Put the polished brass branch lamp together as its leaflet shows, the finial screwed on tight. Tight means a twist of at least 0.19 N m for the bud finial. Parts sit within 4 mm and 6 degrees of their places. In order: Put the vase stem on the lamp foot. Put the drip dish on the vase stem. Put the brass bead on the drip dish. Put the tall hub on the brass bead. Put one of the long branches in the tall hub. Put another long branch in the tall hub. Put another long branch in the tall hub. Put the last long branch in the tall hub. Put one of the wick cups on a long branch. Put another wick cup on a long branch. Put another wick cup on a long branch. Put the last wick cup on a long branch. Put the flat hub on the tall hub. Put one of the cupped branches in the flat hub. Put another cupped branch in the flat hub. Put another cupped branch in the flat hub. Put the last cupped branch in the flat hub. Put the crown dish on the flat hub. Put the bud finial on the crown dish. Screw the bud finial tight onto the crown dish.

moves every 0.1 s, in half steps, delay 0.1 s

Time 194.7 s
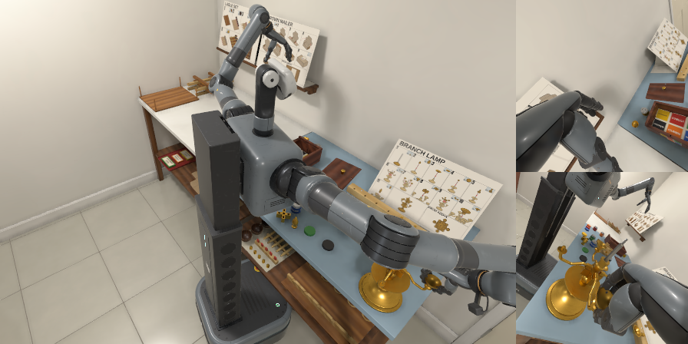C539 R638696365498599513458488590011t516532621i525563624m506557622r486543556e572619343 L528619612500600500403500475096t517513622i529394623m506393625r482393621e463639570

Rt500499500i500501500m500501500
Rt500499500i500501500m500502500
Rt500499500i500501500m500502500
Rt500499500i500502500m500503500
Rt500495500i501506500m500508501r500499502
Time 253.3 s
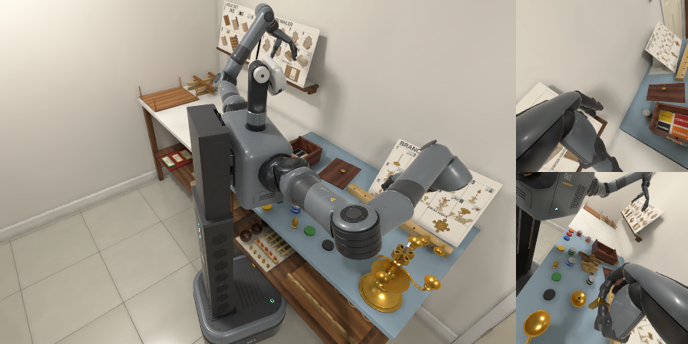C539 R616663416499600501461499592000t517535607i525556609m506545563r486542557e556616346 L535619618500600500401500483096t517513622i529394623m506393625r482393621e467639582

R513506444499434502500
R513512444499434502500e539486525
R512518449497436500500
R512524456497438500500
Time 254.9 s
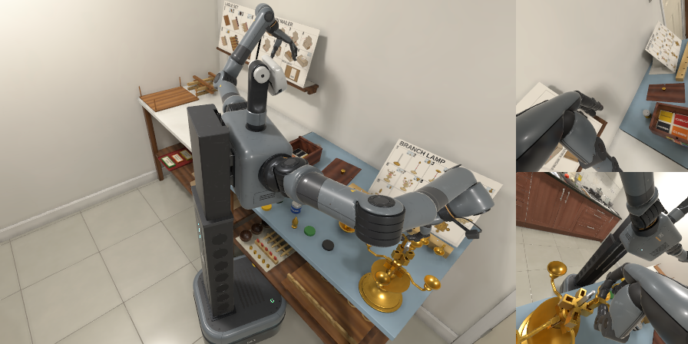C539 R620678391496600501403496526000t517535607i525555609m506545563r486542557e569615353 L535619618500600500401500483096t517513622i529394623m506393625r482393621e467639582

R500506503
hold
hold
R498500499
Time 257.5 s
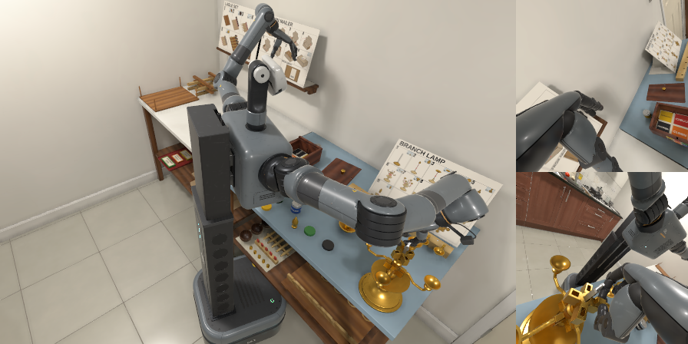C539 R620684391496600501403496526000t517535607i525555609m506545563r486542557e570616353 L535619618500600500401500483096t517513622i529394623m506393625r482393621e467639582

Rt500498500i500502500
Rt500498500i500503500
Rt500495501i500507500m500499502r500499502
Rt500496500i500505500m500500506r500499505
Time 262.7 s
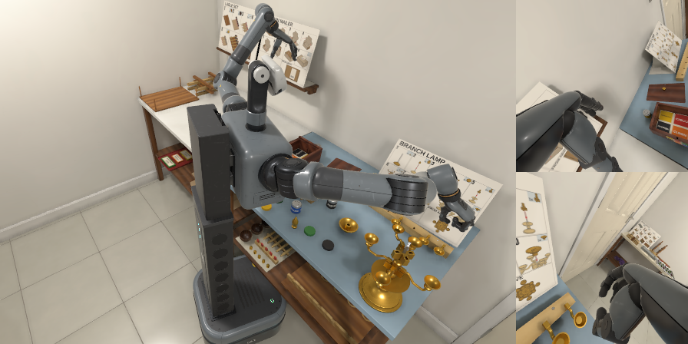C539 R684698423503600503579499439007t517529608i525563609m506544575r487540566e594619379 L535619618500600500401500483096t517513622i529394623m506393625r482393621e467639582

R516564502500560500500e537540580
R516574502498548499500
R515580504498534499500
R510578500500518500500
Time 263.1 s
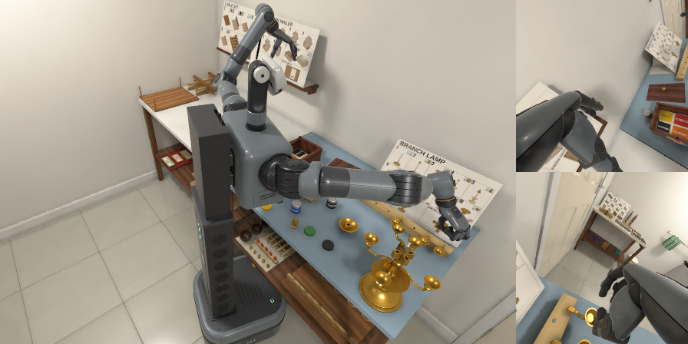C539 R688713424504600501550499413007t517529608i525563609m506544575r487540566e602628395 L535619618500600500401500483096t517513622i529394623m506393625r482393621e467639582

R506568499
R503540500
R500512500
hold
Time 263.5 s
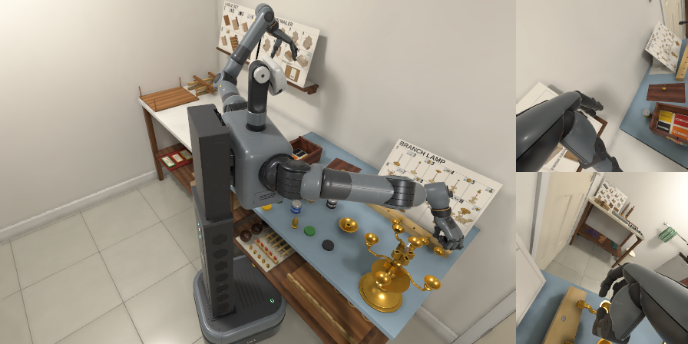C539 R689724424504600501545499411007t517529608i525563609m506544575r487540566e604639401 L535619618500600500401500483096t517513622i529394623m506393625r482393621e467639582

hold
R511516506
R521534512
R520540513
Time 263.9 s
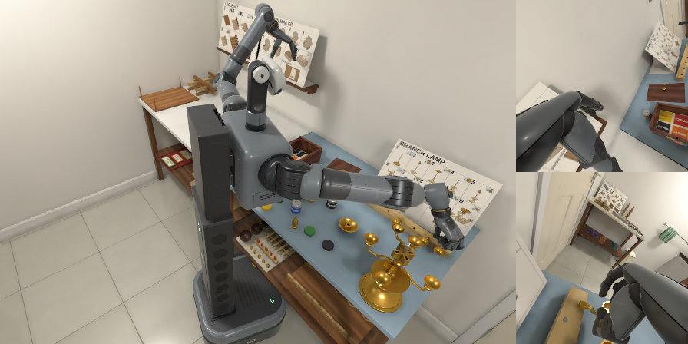C539 R690727424504600501545499411007t517529608i525563609m506544575r487540566e605640402 L535619618500600500401500483096t517513622i529394623m506393625r482393621e467639582

R515532510
R508528503
R501524498e499514517
R501514498
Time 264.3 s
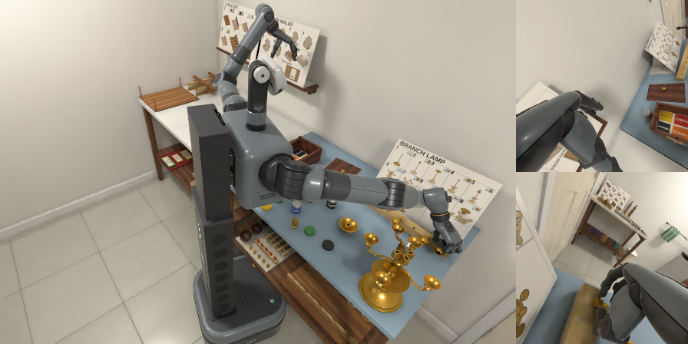C539 R693734426504600501545499411007t517529608i525563609m506544575r487540566e605648410 L535619618500600500401500483096t517513622i529394623m506393625r482393621e467639582

hold
hold
Rt501503500i500496500
Rt500505500i499494500
hold
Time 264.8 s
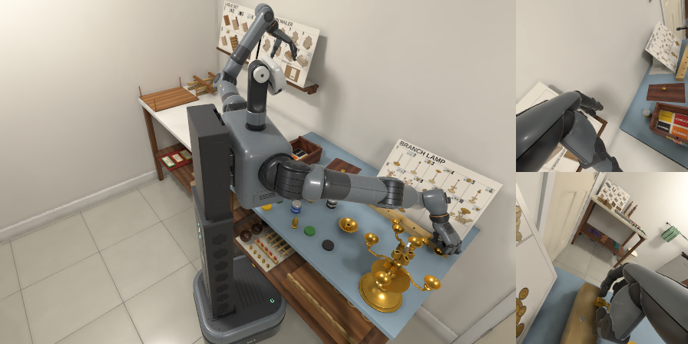C539 R693735426504600501545499411007t517529608i525563609m506544575r487540566e605649411 L535619618500600500401500483096t517513622i529394623m506393625r482393621e467639582

Ri499494499
Rt500498499i499494499
Rt501501498i500497498
Rt502509495i500491494m500500497r500500498
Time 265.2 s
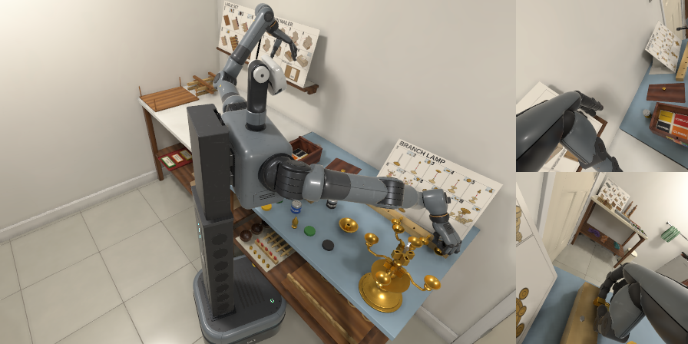C539 R693735426504600501545499411000t517533608i525556610m506544575r487540566e605649411 L535619618500600500401500483096t517513622i529394623m506393625r482393621e467639582

R499502502t503517492i499486490r500500497
Rt503518491i499484488m500500497
Rt503519491i499482488m500500497r500500497
Rm500500497r500500497
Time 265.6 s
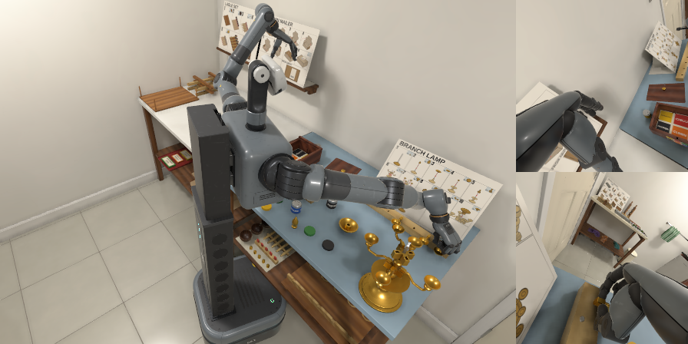C539 R693735426504600500545499411000t517534607i525555609m506544572r487540564e605649411 L535619618500600500401500483096t517513622i529394623m506393625r482393621e467639582

Ri499482487m500500497r500500497
Rm500500497r500500497
R500500500
R500486500m500500497r500501497
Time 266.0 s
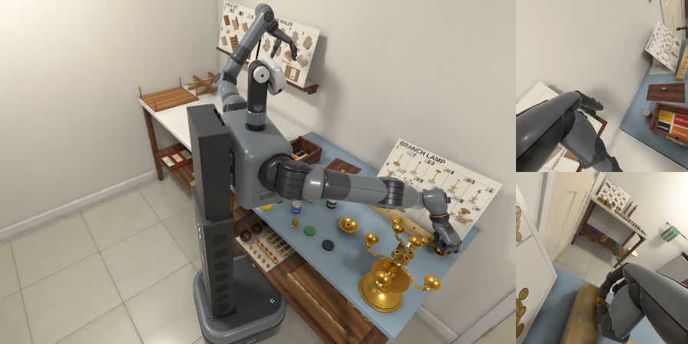C539 R693735426504600501545499411000t517535607i525555609m506544568r487540560e605649411 L535619618500600500401500483096t517513622i529394623m506393625r482393621e467639582

R498468499
R497456500500500500500
R497448500500496500500m500501498r500501499
R495420506499478502500
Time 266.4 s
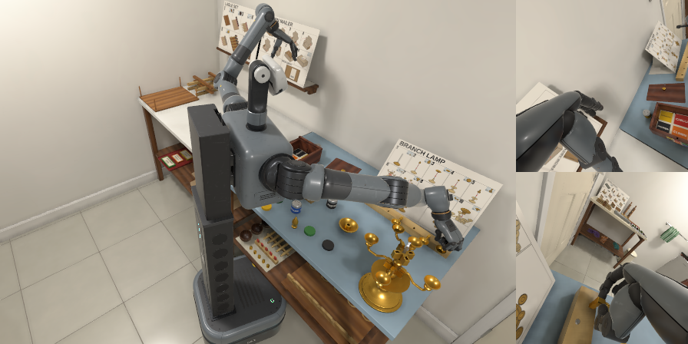C539 R693729426504600501545499411000t517535607i525555610m506544565r487541557e605644408 L535619618500600500401500483096t517513622i529394623m506393625r482393621e467639582

R493388509499458502500e488410427
R489370514499446502500e478404421
R485364516500442503500e470414425
R484362518500440503500e463424430
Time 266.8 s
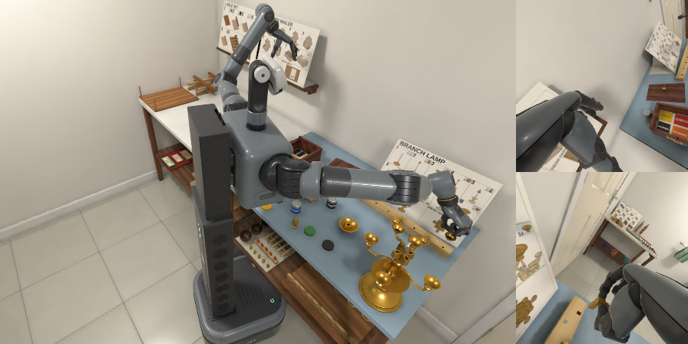C539 R691708428504600501567498426000t517535607i525555610m506545564r487542557e603628395 L535619618500600500401500483096t517513622i529394623m506393625r482393621e467639582

R482364516499440502500e459436435
R478366508499440502500e455448434
R470366499502442501500e451456433
R457370484502442501500e443466427
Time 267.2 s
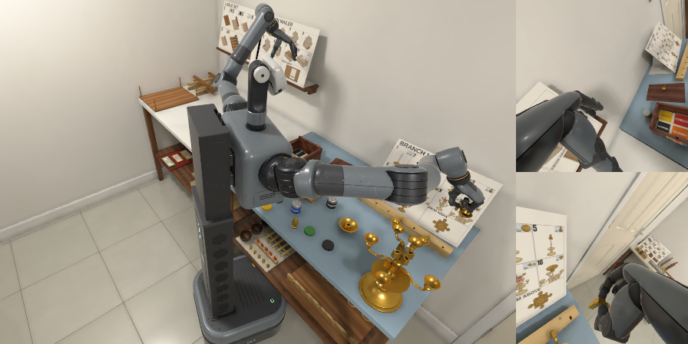C539 R687679431502600501593498462000t517535607i525555610m506545564r487542557e594614381 L535619618500600500401500483096t517513622i529394623m506393625r482393621e467639582

R447374471499440502500e438476426
R438386456499440502500e431486426
R428398446499442502500
R421410435500442503500
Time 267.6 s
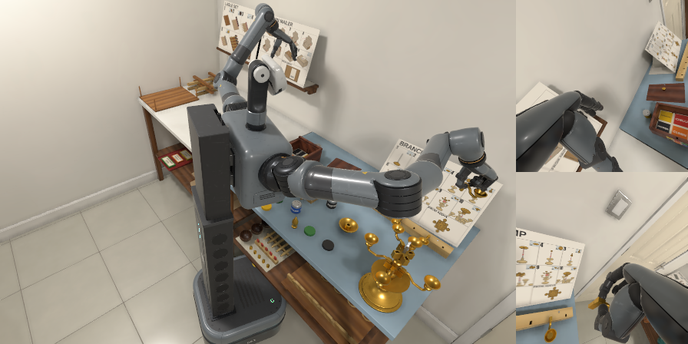C539 R678655427502600502600498500000t517535607i525555610m506545564r487542557e580608365 L535619618500600500401500483096t517513622i529394623m506393625r482393621e467639582

R417424424500442503500i499481485
R410454414499442502500
R406484409499440502500
R414528412500440503500
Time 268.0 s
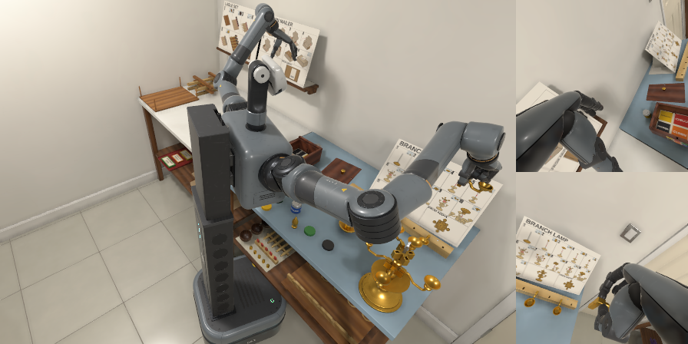C539 R658636411501600501589498546000t517535607i525555610m506545564r487542557e563612351 L535619618500600500401500483096t517513622i529394623m506393625r482393621e467639582

R426566419500442503500
R440594430499442502500e447542474
R451608439499442502500
R461612449500444503500
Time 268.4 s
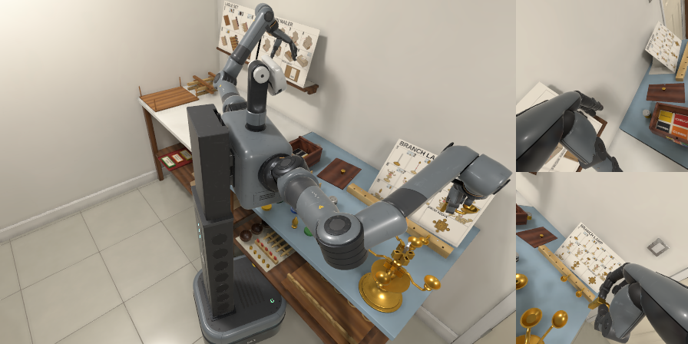C539 R641648393501600501561498580000t517535607i525555610m506545564r487542557e547622342 L535619618500600500401500483096t517513622i529394623m506393625r482393621e467639582

R466608456500452503500
R475590467500466500500
R483570479500482500500
R492540491499492502500
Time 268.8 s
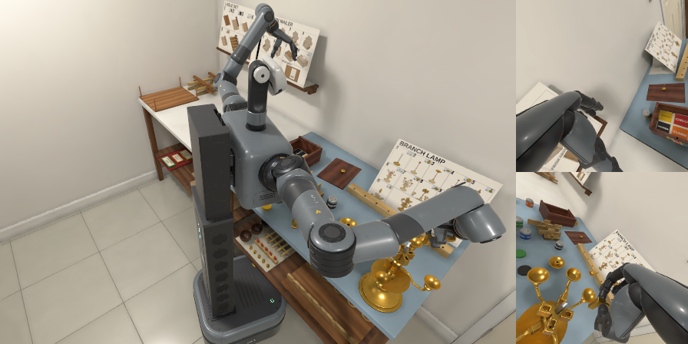C539 R634671384500600502529498596000t517535607i525555610m506545564r487542557e544625341 L535619618500600500401500483096t517513622i529394623m506393625r482393621e467639582

R497512498
hold
hold
R480506500501498498500
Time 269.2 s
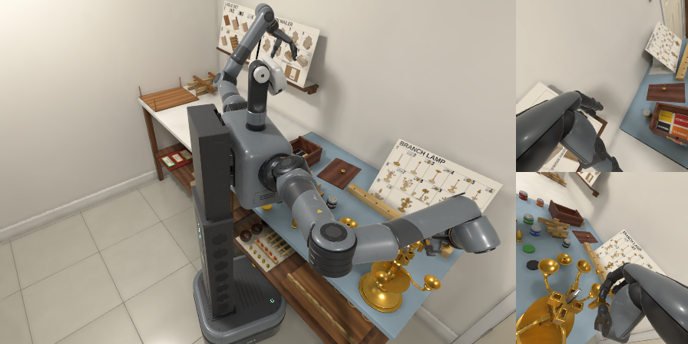C539 R633676383500600501526499597000t517535607i525555610m506545564r487542557e544625341 L535619618500600500401500483096t517513622i529394623m506393625r482393621e467639582

R464512500504494498500
R472510501
R489506501500498500500
R500506500
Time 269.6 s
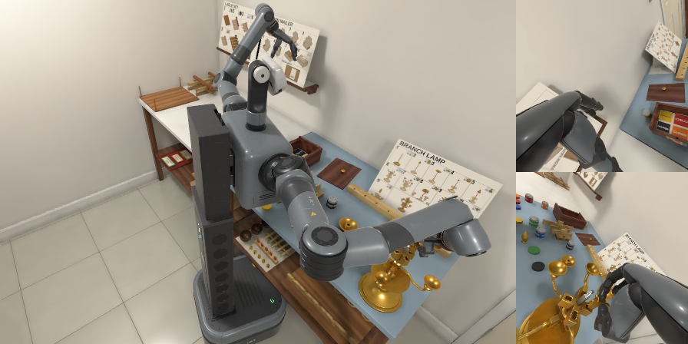C539 R628677383501600503524497597000t517535607i525555610m506545564r487542557e539627340 L535619618500600500401500483096t517513622i529394623m506393625r482393621e467639582

R503506500
R500504500
hold
hold
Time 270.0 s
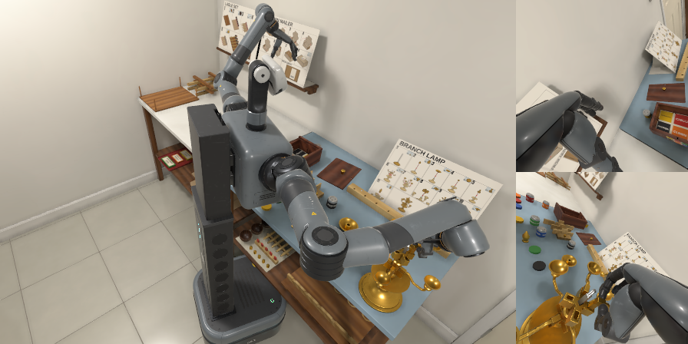C539 R628679383500600502523498597000t517535607i525555610m506545564r487542557e539626340 L535619618500600500401500483096t517513622i529394623m506393625r482393621e467639582

hold
hold
hold
R500504500
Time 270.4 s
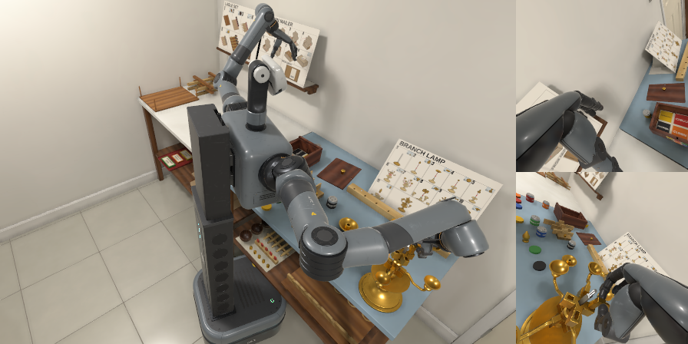C539 R628679383500600502523498597000t517535607i525555610m506545564r487542557e539627340 L535619618500600500401500483096t517513622i529394623m506393625r482393621e467639582

R500508500
R500510500
R500510500
R500512500
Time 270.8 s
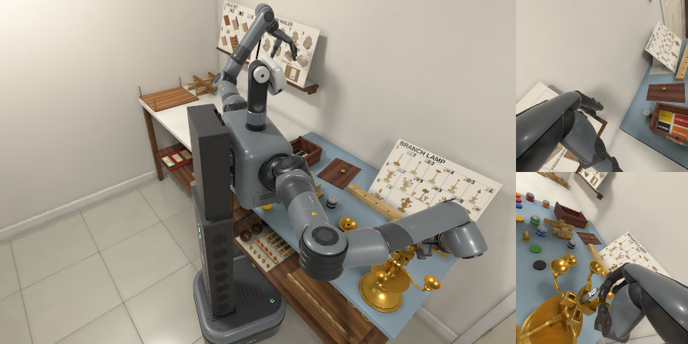C539 R628680383500600503523498597000t517535607i525555610m506545564r487542557e539626340 L535619618500600500401500483096t517513622i529394623m506393625r482393621e467639582

R500512500
R500510500
R500510500e498508499
R500512500
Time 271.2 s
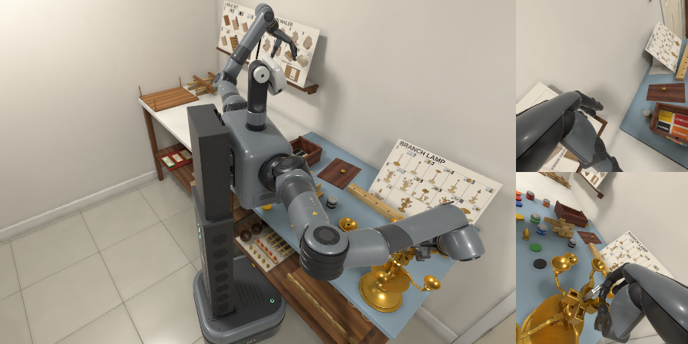C539 R628683383500600503523497597000t517535607i525555610m506545564r487542557e540626340 L535619618500600500401500483096t517513622i529394623m506393625r482393621e467639582

R500508500
R500500500
hold
hold
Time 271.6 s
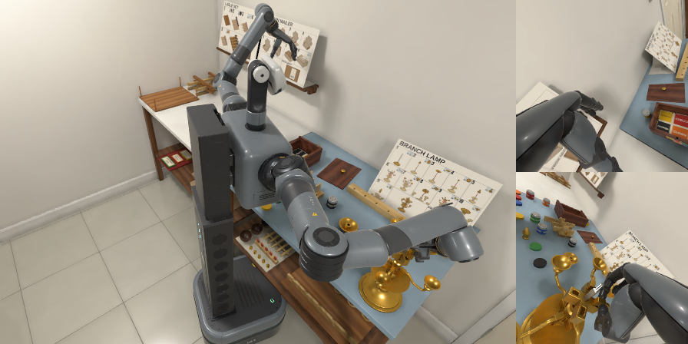C539 R628684383501600503523497597000t517535607i525555609m506545564r487542557e540627340 L535619618500600500401500483096t517513622i529394623m506393625r482393621e467639582

hold
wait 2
Rt503514493i499484488
Rt501505498i499493496
Rt500499500i500501500
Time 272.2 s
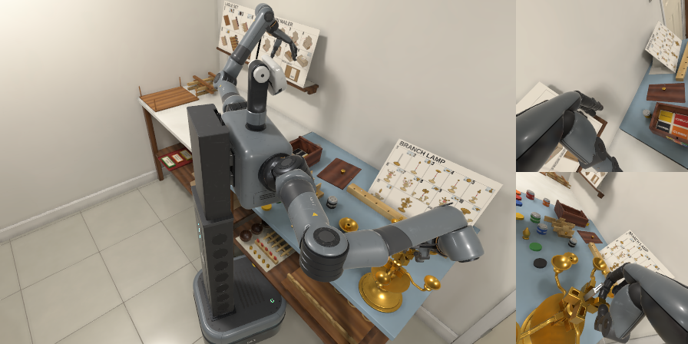C539 R628684383500600503523497597000t517535607i525555609m506545564r487542557e540627340 L535619618500600500401500483096t517513622i529394623m506393625r482393621e467639582

hold
Rt500498500i500502500
R498500499t500498500i500502500
Rt500495500i500506500m500500501r500500501
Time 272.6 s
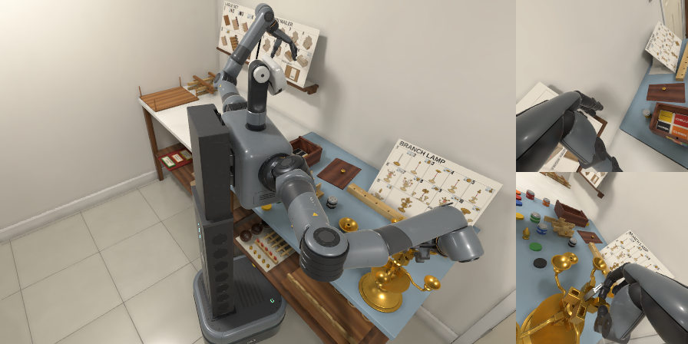C539 R628684383500600502523497597001t516533607i525557610m506545564r487542557e540627340 L535619618500600500401500483096t517513622i529394623m506393625r482393621e467639582

Rt501495500m500499505r500499505
Rt501498500m500500506r500499505
Rm500500506r500499505
Rt500501500i500500499m500500506r500499505
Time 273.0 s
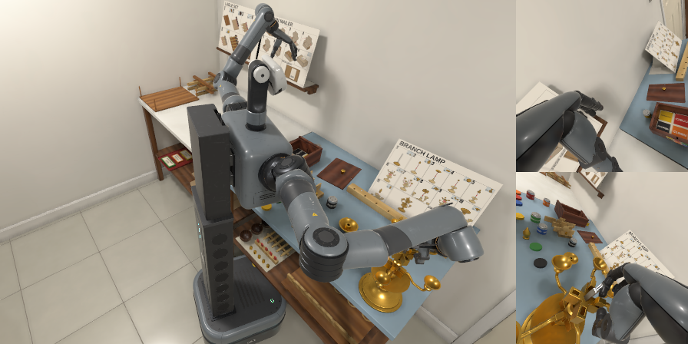C539 R628684383500600502523498597008t517529607i525562610m506544568r487541561e539627340 L535619618500600500401500483096t517513622i529394623m506393625r482393621e467639582

Rm500499505r500499504
hold
Rr500500501
Rr500500501
R500498500
R506480499
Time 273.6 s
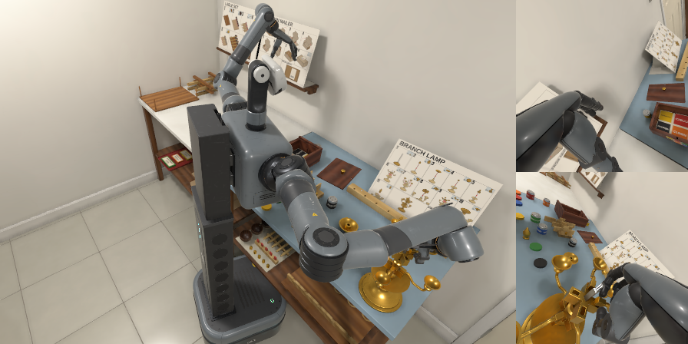C539 R628684383500600502523497597007t517530607i525562609m506543574r487540566e539627340 L535619618500600500401500483096t517513622i529394623m506393625r482393621e467639582

R511460499
R512450497
R514446498500502500500i500501500
R523428500500522500500
